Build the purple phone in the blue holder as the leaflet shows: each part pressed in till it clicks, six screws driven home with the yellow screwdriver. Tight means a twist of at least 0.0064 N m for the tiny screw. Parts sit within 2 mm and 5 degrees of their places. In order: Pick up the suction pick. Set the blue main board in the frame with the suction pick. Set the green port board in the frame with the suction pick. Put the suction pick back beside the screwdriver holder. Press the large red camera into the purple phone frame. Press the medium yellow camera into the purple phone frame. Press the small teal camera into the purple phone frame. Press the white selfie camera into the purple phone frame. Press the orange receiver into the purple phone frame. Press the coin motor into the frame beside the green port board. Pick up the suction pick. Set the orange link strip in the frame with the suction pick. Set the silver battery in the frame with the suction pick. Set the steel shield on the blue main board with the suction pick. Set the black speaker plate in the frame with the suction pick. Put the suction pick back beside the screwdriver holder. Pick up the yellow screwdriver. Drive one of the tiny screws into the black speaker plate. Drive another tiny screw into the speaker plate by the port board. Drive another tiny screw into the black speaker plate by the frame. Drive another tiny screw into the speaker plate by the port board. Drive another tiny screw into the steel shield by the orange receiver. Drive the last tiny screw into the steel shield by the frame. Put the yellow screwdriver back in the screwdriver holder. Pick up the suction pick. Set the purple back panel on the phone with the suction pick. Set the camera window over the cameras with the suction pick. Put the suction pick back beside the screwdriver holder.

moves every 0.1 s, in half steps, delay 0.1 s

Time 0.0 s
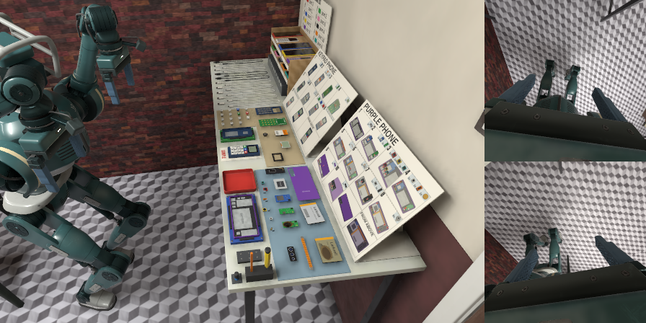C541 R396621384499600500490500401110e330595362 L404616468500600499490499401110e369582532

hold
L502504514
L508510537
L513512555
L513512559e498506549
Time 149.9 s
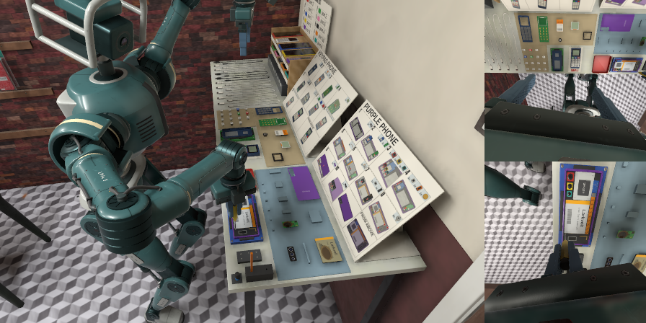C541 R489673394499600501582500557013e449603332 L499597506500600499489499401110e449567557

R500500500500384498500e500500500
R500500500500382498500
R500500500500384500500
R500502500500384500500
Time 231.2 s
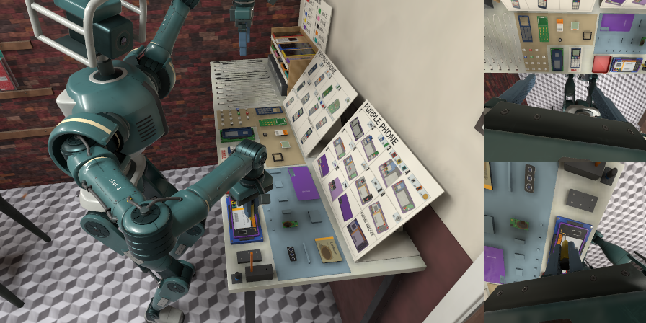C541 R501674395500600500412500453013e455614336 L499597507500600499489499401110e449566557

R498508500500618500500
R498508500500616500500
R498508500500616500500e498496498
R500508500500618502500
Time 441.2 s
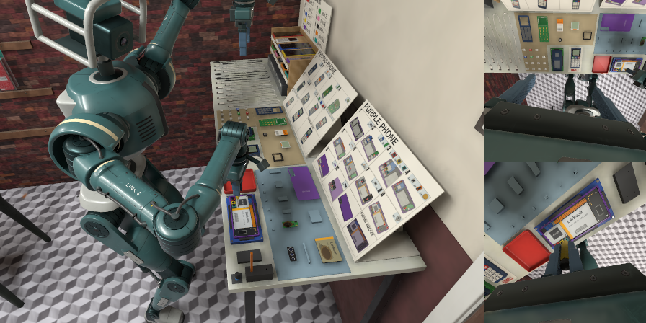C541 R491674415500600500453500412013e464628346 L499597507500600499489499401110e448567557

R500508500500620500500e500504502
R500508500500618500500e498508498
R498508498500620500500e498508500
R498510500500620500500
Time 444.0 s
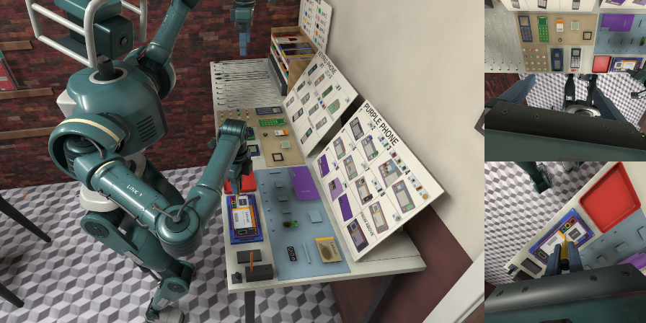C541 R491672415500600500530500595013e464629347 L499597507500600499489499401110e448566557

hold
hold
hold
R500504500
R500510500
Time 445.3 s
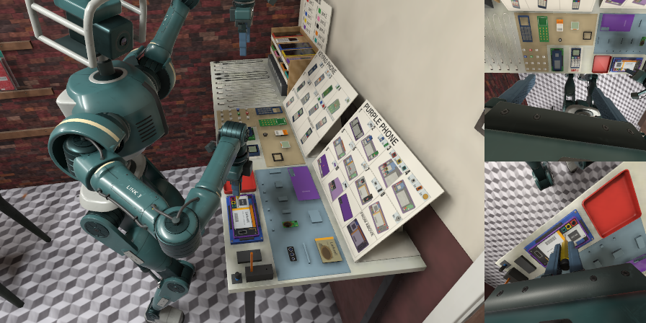C541 R491674416500600500529500596013e464630347 L499597507500600499489499401110e448566557

R500498498
hold
R500500498
R500502500
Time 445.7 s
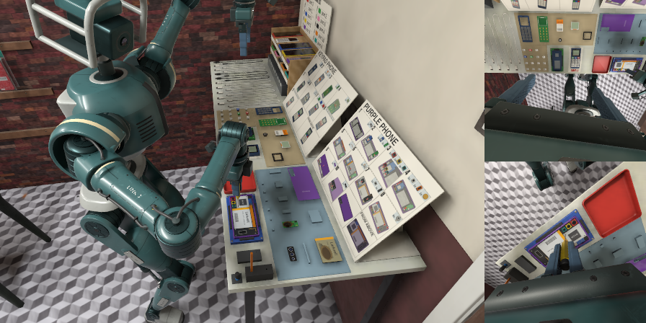C541 R491674415500600501529500596013e464630346 L499597507500600499489499401110e448567557

R500504500
R500506500
R500510500
hold
hold
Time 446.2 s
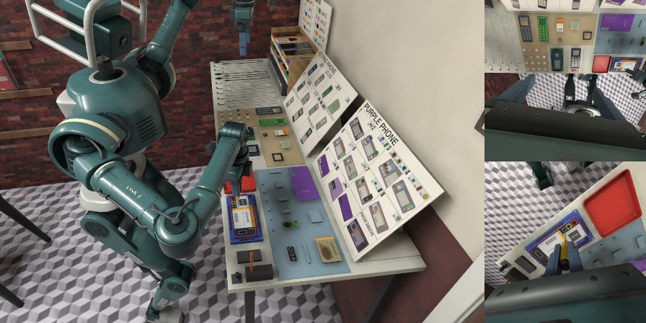C541 R491674415500600500529500596013e464630346 L499597507500600499489499401110e448566557

hold
R500510500500544500500
R500510502500590500500
R500510502500610500500
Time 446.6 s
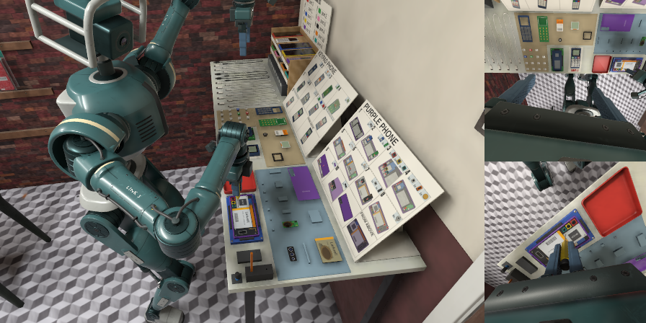C541 R491674415500600500539500592013e464631346 L499597507500600499489499401110e448567557

R500510500500612502500e501506504
R502510500500612502500
R500510500500604500500
R500510500500568500500
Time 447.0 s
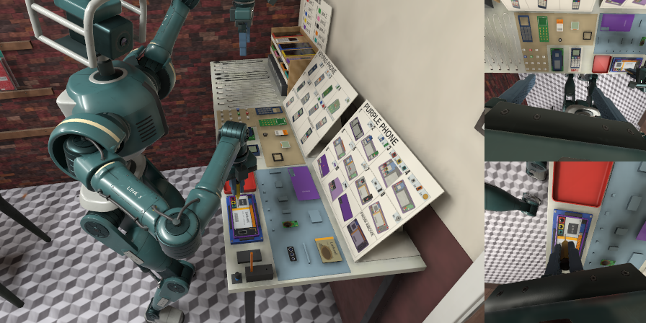C541 R491674416500600500596500527013e464632347 L499597507500600499489499401110e448567557

R500510500500526500500
R500504500
R500498500
R500492500
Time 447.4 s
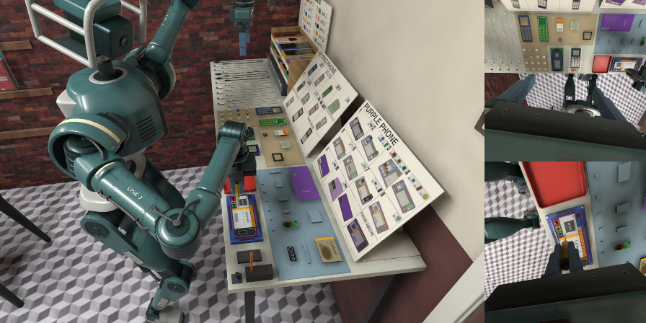C541 R491674416500600500600500507013e464632347 L499597507500600499489499401110e448567557

R500488500
hold
hold
hold
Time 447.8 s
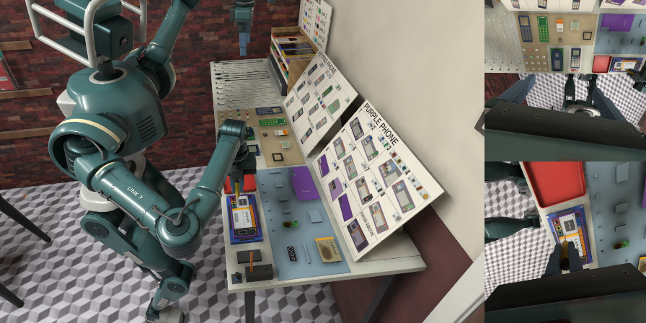C541 R491672416500600500600500507013e464632347 L499597507500600499489499401110e448567557

hold
hold
R500496500500466500500
R500492500500430500500
R500484498500406500500
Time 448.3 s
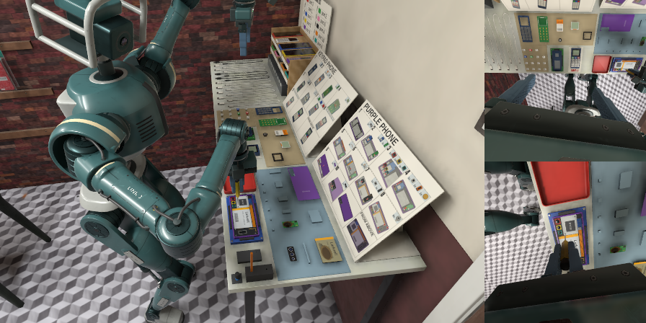C541 R491672416500600500597500524013e464631347 L499597507500600499489499401110e448567557

R501480494500396500500
R506474485500390500500e496460486
R510474474500390500500e491454481
R514482459500390500500
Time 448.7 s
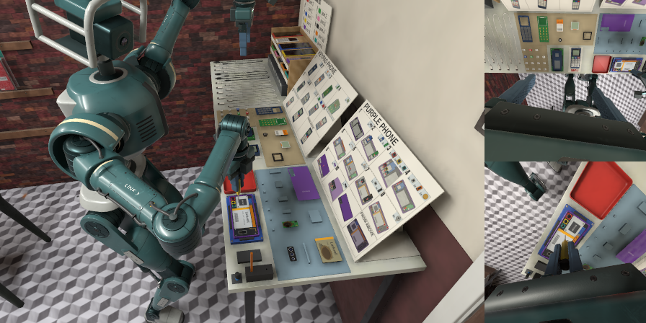C541 R492666413500600500545500589013e464624345 L499597507500600499489499401110e448566557

R516494447500388500500
R521498438500390500500
R524500431500390500500
R526500423500392500500
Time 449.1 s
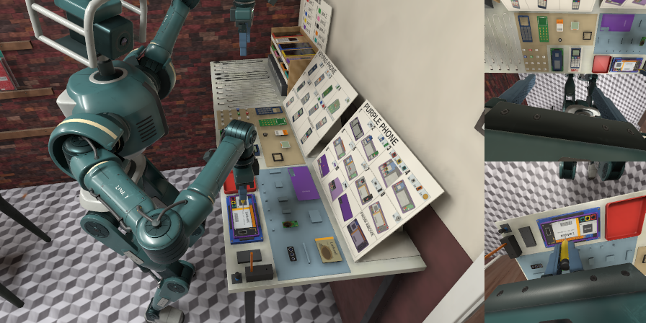C541 R496665400500600500467499594013e457623338 L499597507500600499489499401110e448567557

R529500416500392498500
R531500414500392498500
R529502416498392500500
R528502421498392500500
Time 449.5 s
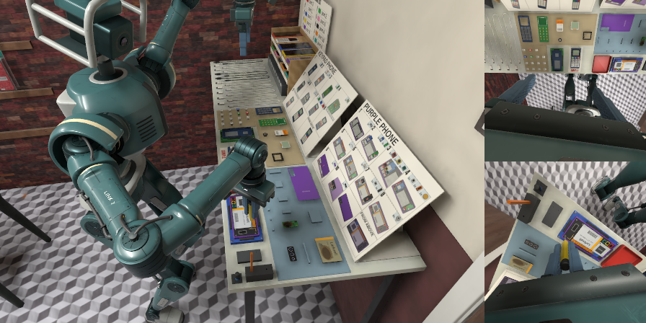C541 R502665384500600501414500552013e451623332 L499597506500600499489499401110e448567557

R527500425500390500500
R524498433500390500500
R521500440500388500500
R518500449500386498500e491490493
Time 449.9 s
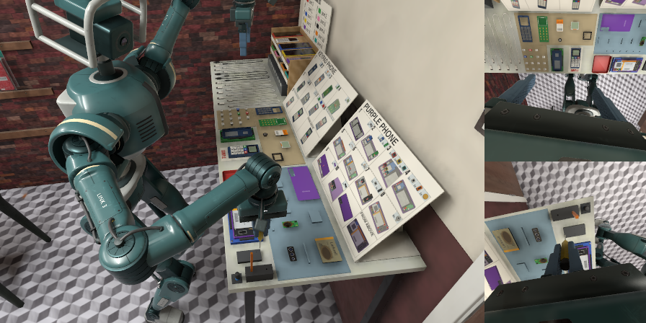C541 R507665369499600501403500475013e446622329 L499597506500600499489499401110e448567557

R517502457500388498500
R513504466500404500500
R508508476500426500500
R506508485500454500500
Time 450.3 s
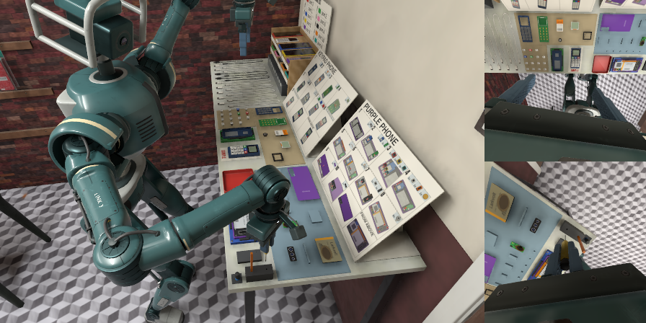C541 R510666361499600501446501416013e444621328 L499597507500600499489499401110e448566557

R503508493
R502506498
hold
hold
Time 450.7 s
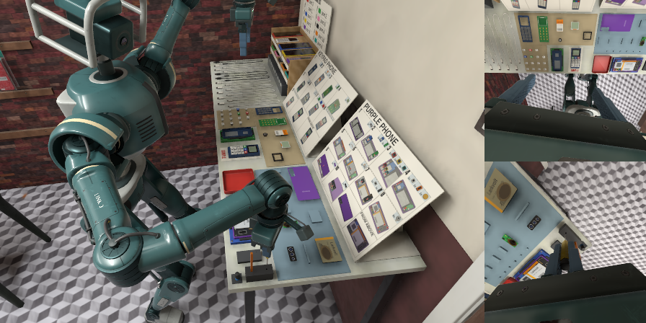C541 R511668359500600501458501409013e444622327 L499597507500600499489499401110e448566557

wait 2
R500510500500498500500
R500518498
R499518496
R500512498
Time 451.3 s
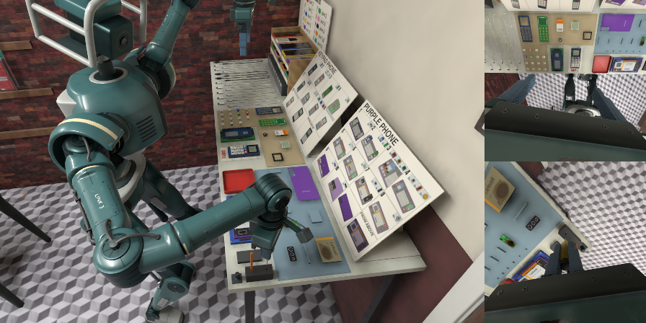C541 R511670359499600501459500409013e444623327 L499597507500600499489499401110e448566557

R500510500
R500510500
hold
hold
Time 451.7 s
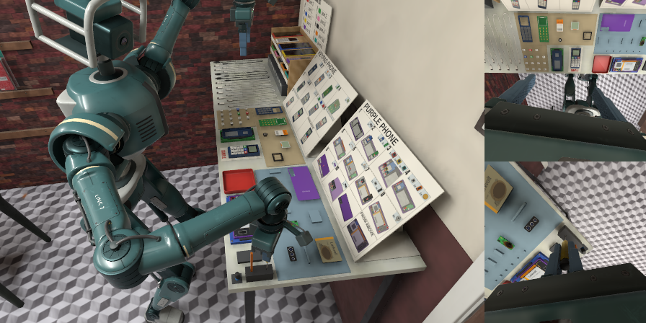C541 R511672359500600501459501409013e444623327 L499597507500600499489499401110e448566557

hold
R500504500
R500510500
R500520500
R500526500
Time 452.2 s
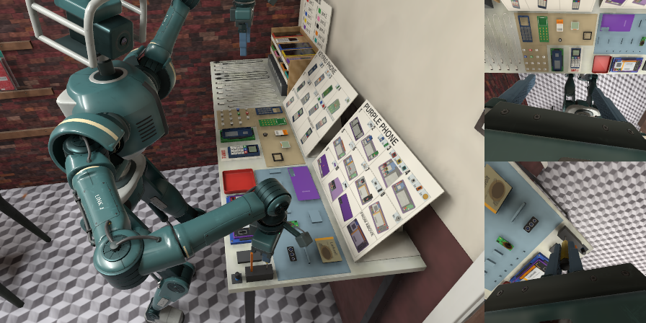C541 R511673359500600501459501409013e443624327 L499597507500600499489499401110e448566557

R500522500
R500514500
R500506500
hold
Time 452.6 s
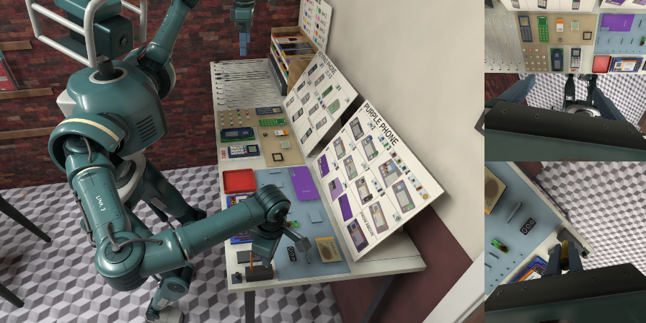C541 R511678359499600501459501409013e443625327 L499597507500600499489499401110e448566557

hold
R500500500500500500519
hold
hold
hold
